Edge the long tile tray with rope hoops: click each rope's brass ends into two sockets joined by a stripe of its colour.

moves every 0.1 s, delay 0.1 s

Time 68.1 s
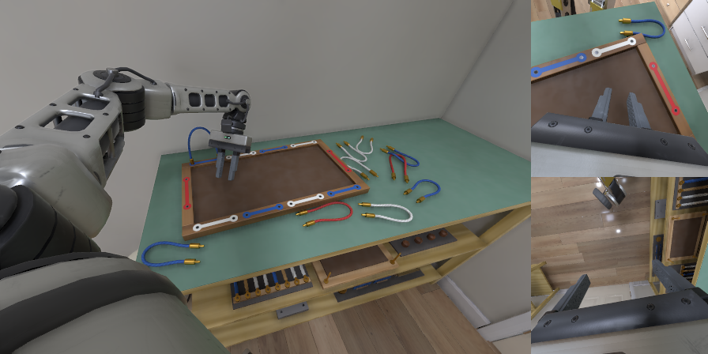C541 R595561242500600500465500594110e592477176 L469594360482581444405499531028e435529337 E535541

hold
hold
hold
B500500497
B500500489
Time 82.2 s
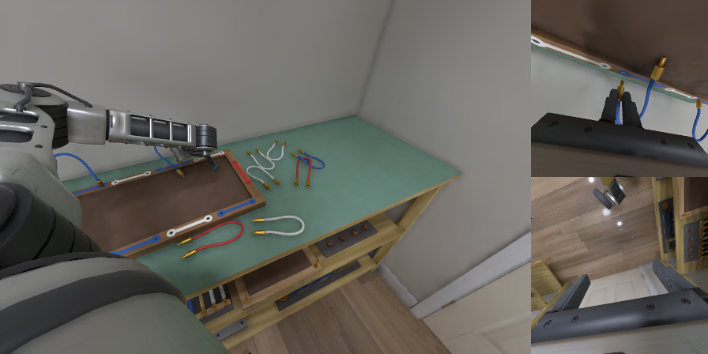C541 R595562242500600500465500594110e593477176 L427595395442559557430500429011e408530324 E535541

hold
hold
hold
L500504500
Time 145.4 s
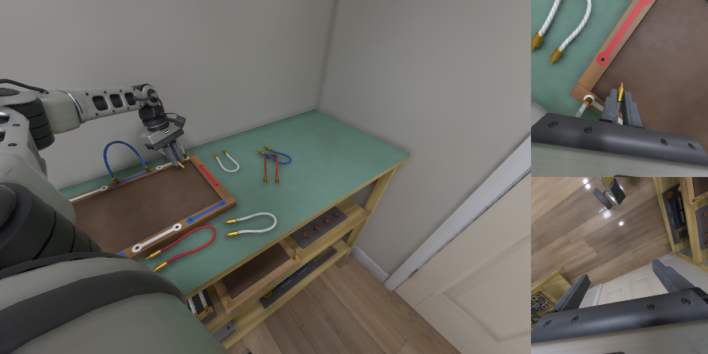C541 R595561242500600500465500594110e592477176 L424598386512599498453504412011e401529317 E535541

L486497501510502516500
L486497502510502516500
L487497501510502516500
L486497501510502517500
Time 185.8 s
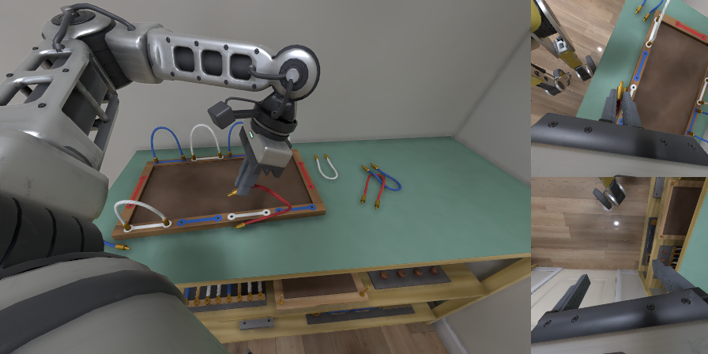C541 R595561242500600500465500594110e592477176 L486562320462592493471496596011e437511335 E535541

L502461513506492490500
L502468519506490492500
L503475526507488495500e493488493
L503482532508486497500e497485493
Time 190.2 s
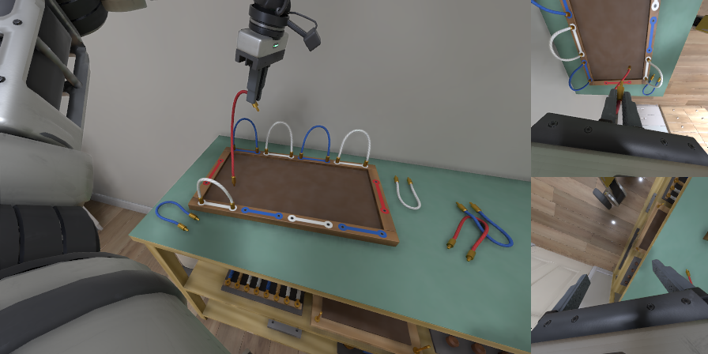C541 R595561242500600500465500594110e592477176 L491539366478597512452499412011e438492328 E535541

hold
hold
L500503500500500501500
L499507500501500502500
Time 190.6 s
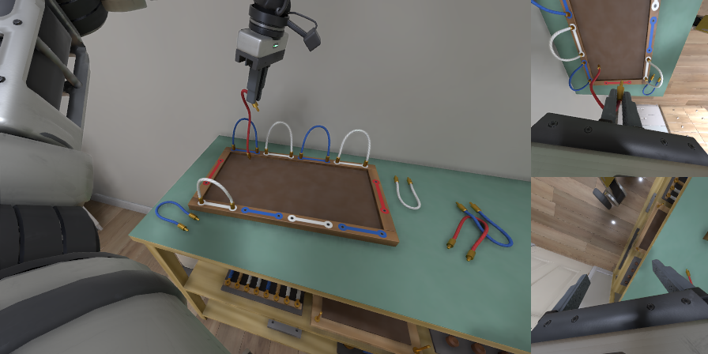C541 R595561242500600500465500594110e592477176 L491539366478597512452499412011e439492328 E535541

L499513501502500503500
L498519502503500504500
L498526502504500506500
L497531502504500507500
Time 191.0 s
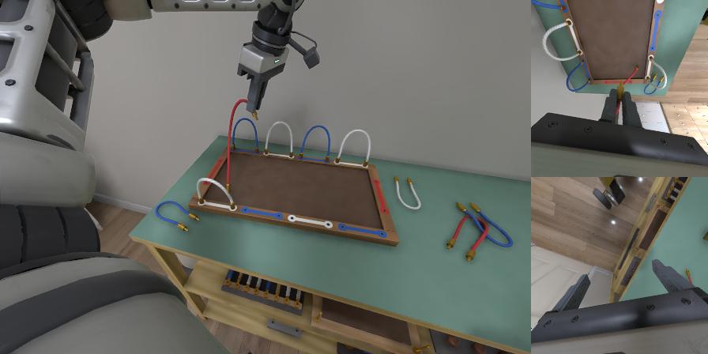C541 R595561242500600500465500594110e592477176 L490546366473595515452500412011e439494329 E535541

L496536502505501508500
L495538503505501509500
L492538507505500509500
L488535511506500509500e507516508
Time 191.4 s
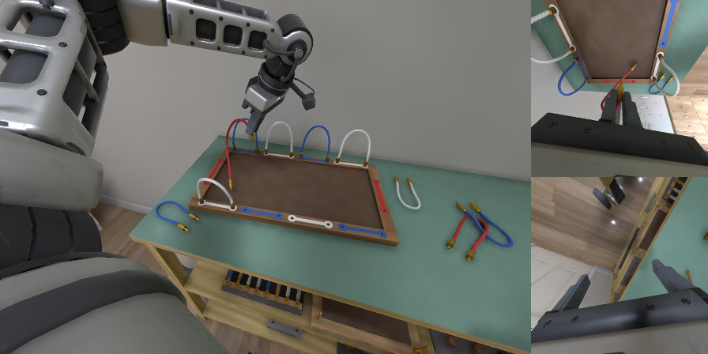C541 R595561242500600500465500594110e592477176 L489561367461590521451500413011e443498332 E535541

L484533516506500509500e505518508
L480530520505500509500e502521508
L475527525505500509500e498522507
L472524529505501509500e495524506
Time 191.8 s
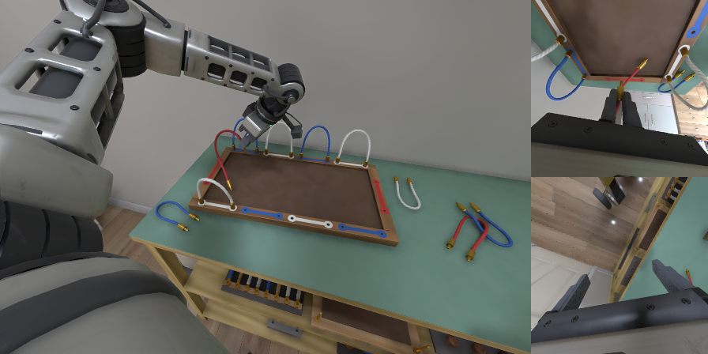C541 R595561242500600500465500594110e592477176 L481575375449581528451500413011e445506335 E535541

L470523530505501508500e494524505
L471523530505500508500e495524504
L473522528504500507500e498523504
L475521524503500506500e498521503
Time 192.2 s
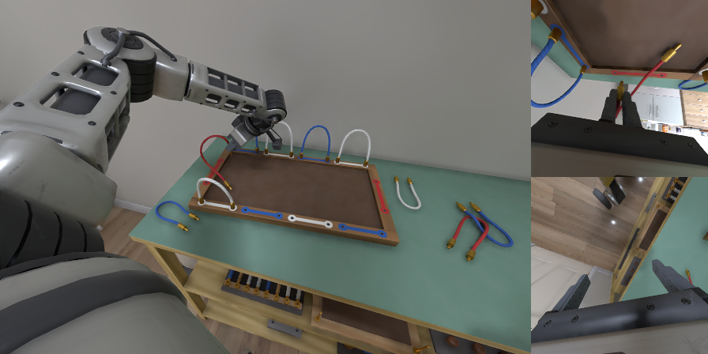C541 R595561242500600500465500594110e592477176 L467587389439571534451500413011e443518338 E535541

L478518519503500504500e496520502
L482516515503500503500
L487513511
L492509507
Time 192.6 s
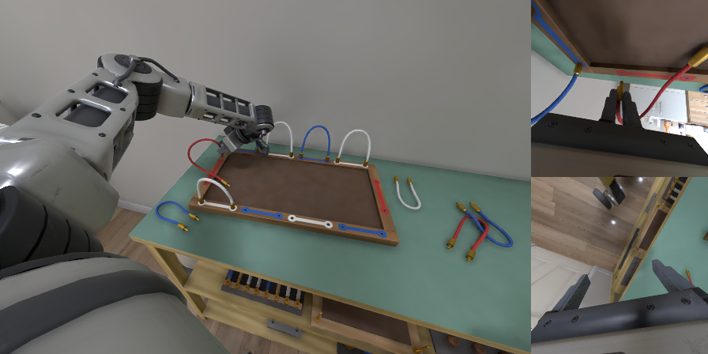C541 R595561242500600500465500594110e592477176 L459594396435567536451500413011e442525338 E535541

L495506503
L497504501
hold
hold
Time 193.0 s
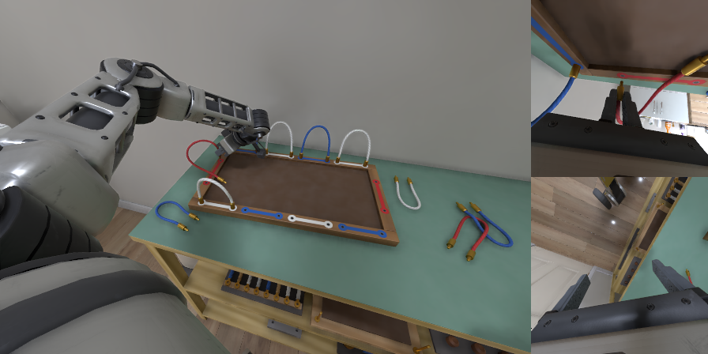C541 R595561242500600500465500594110e592477176 L457596397435567536451500413011e442526339 E535541

hold
hold
hold
L500504500
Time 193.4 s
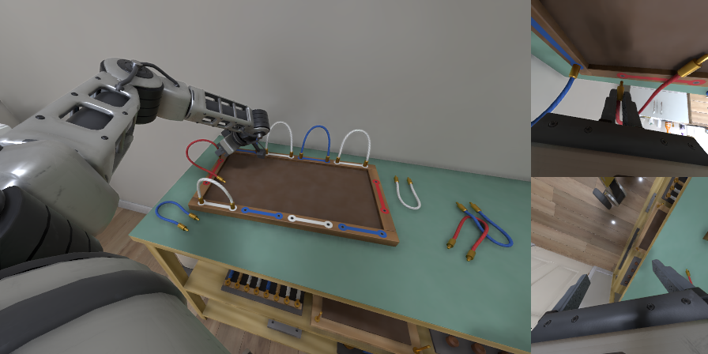C541 R595561242500600500465500594110e592477176 L457596397435567536451500413011e442526339 E535541

L500508500
L500509500
L500509500
L500509500
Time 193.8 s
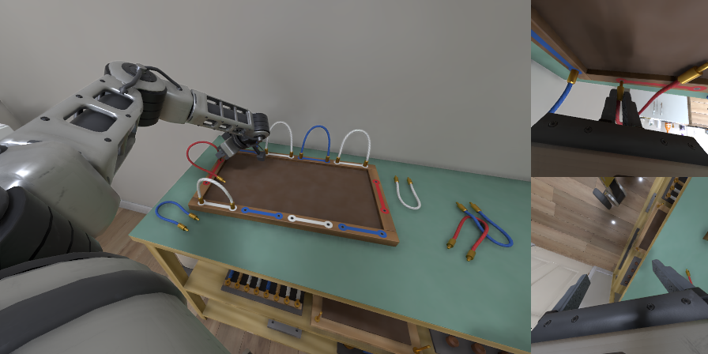C541 R595561242500600500465500594110e592477176 L457599397435567536451500413011e443527339 E535541

L500509499499501500500
hold
L499506499
hold
hold
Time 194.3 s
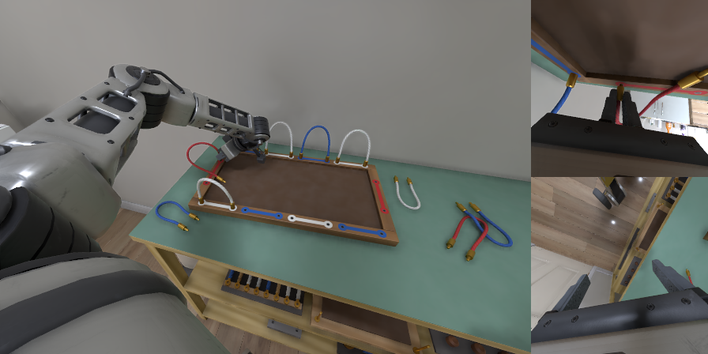C541 R595561242500600500465500594110e592477176 L457600397435566537451500413011e443528339 E535541

L499512498497500498500
L498516497496500497500
L498516497
hold
hold
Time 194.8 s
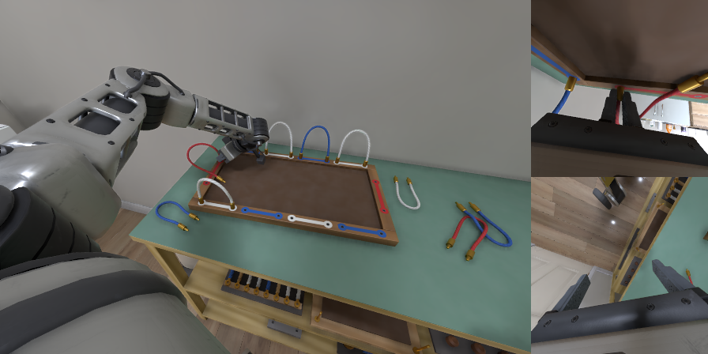C541 R595561242500600500465500594110e592477177 L457602397436568537451500413011e443529339 E535541

hold
L499505499499500500500
L500499500500499501500
L500498501
hold
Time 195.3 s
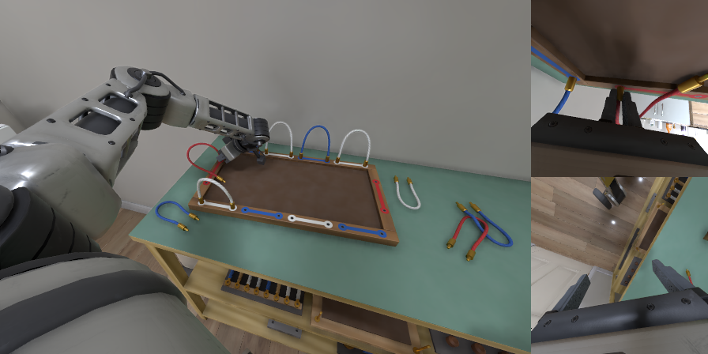C541 R595561242500600500465500594110e592477176 L458601397435567536451500413011e444529339 E535541

hold
L500499500501500500517
L500500500
hold
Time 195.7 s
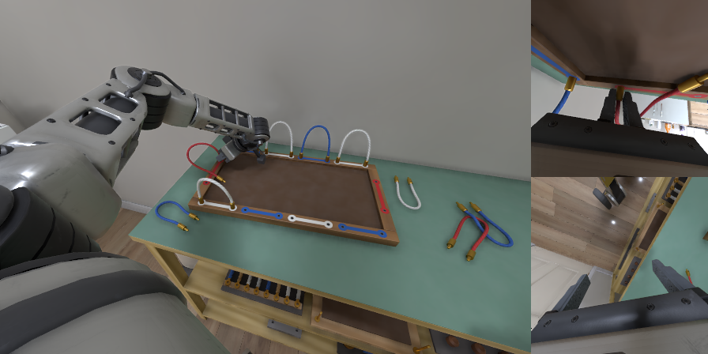C541 R595561242500600500465500594110e592477176 L458601397435567536451500413028e443529339 E535541

hold
hold
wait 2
L502498498
L505495497
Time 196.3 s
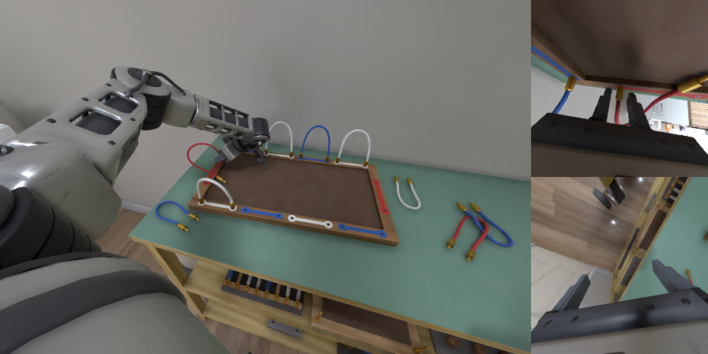C541 R595561242500600500465500594110e592477176 L458601397435567536451500413028e443529339 E535541

L509491495499500499500
L511488493498500498500
L511488491498500494500
L509490491497499490500
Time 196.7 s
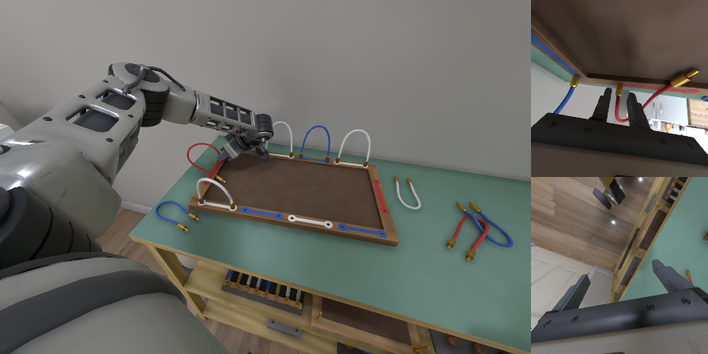C541 R595561242500600500465500594110e592477176 L462597395437569535451500413028e442526339 E535541

L506493491494499487500
L504495492493499484500
L502497492493499483500
L501497493493499483500
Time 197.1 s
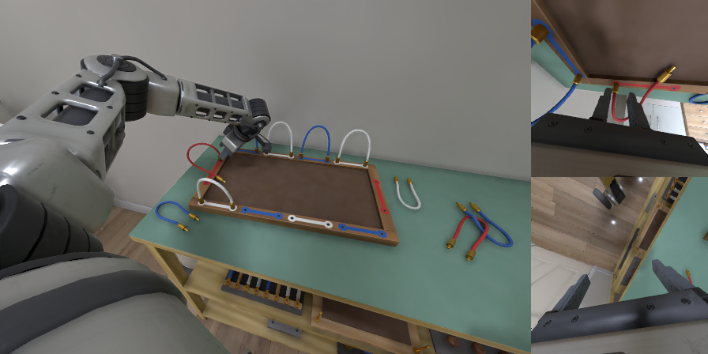C541 R595561242500600500465500594110e592477176 L464594391453583528453503412028e433524336 E535541

L501498493492498482500
L502498493492498482500
L501497492492498483500
L501497493492499483500
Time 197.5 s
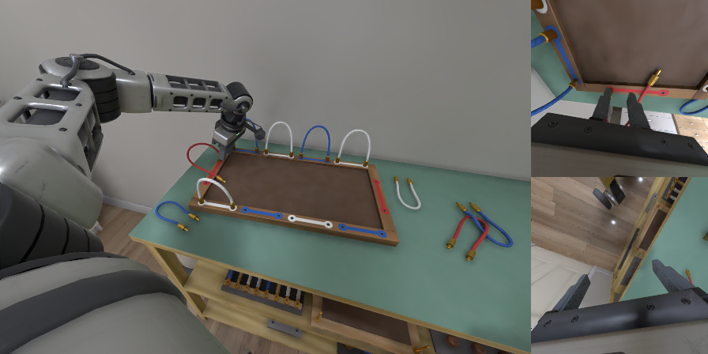C541 R595561242500600500465500594110e592477176 L465593388476595517456505410028e423524333 E535541

L500498494492499483500
L498500494492498483500
L497500494492498483500
L497500495492498483500
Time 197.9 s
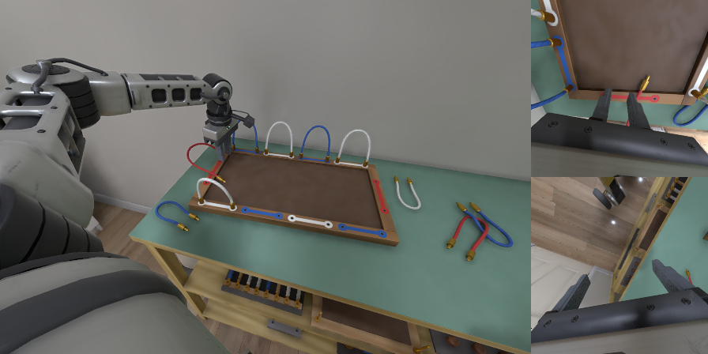C541 R595561242500600500465500594110e592477176 L464592385501600505459505409028e415526328 E535541

L497500495491498483500
L497500495491498483500
L496501495491499483500
L497500496492499483500
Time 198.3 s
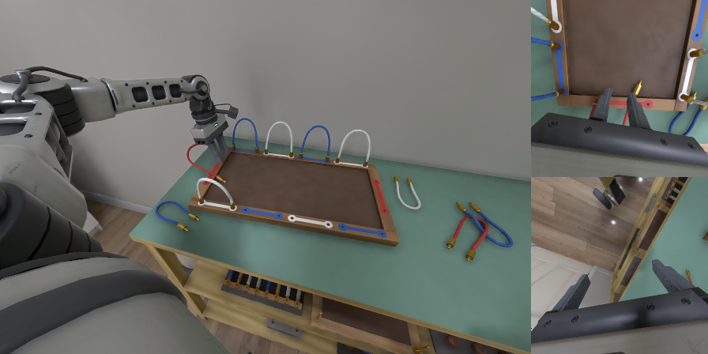C541 R595561242500600500465500594110e592477176 L463592383526596493463503407028e411528326 E535541

L497500496492498485500
L498500496493499487500
L498500497495500491500
L499500498497500494500
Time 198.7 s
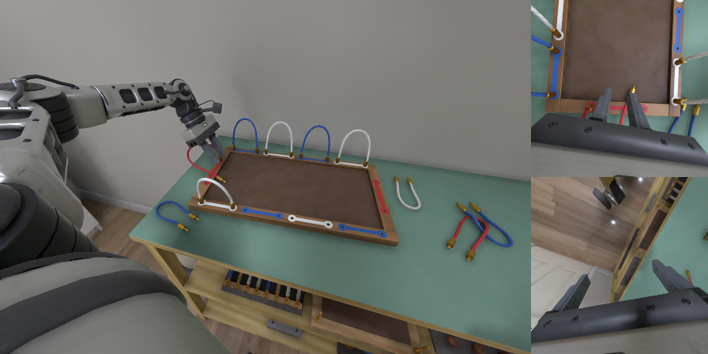C541 R595561242500600500465500594110e592477176 L462592381546587483465501406028e410530325 E535541

hold
hold
hold
L499500499500501501500
